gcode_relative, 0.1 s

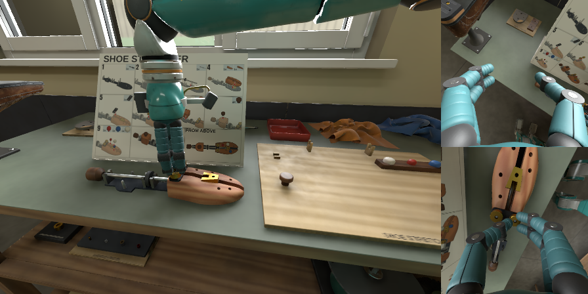R 480 41 74, -6 0 -100, -99 -9 6, 5, tips 0 -12 146, 12 11 147, -12 11 147. L 506 349 259, 60 16 -78, 26 -97 0, 69, tips 0 44 145, 12 -43 147, -12 -43 147. Base. Head -7 28. Camera 196 -12 253, 88 -11 -46, -12 -99 0

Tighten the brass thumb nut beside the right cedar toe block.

T1 G91 G1 X-0.2 Y-0.9 Z5.0 A0.0 B0.0 C0.0 S16.0
T1 M100 (middle) 0.0 0.9 0.0
T2 G91 G1 X0.0 Y0.0 Z0.0 A0.0 B0.0 C0.0 S69.7
